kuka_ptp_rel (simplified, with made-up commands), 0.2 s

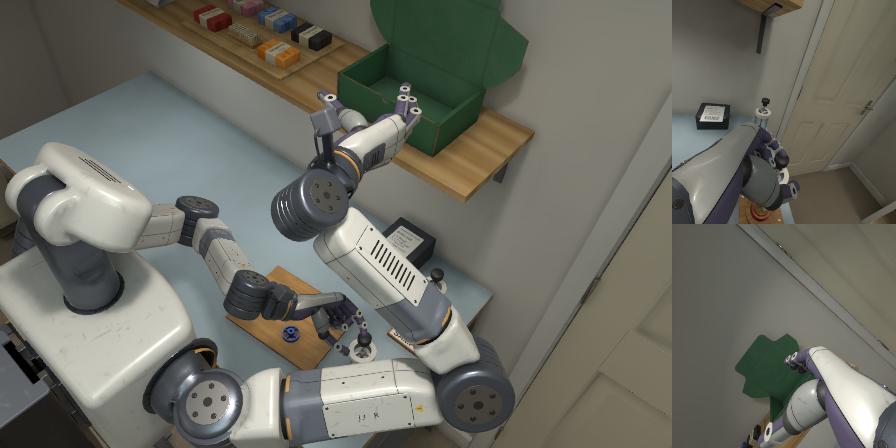R joints 100 45 -34 128 -126 93 -37, 453 -139 715, 63 78 0, 78 -63 -2, 96, tips 15 -12 123, 21 106 124, 4 106 125, -13 107 122, -28 104 102. L joints 57 5 -84 123 6 -78 125, 372 -221 245, 2 -80 -59, -100 0 -4, 22, tips 15 -21 124, 14 -73 126, 6 -43 74, -10 -40 66, -21 -39 59. Torso joints 793. Camera -70 -534 1160, 52 43 -74, 67 -74 3

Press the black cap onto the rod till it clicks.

R: PTP_REL {A1 -0.49, A2 0.30, A3 0.08, A4 -0.15, A5 -0.08, A6 -0.49, A7 -0.25}
L: PTP_REL {A1 0.03, A2 -0.07, A3 0.05, A4 -0.47, A5 0.18, A6 0.34, A7 -0.08}
L: GRIP(23.0)
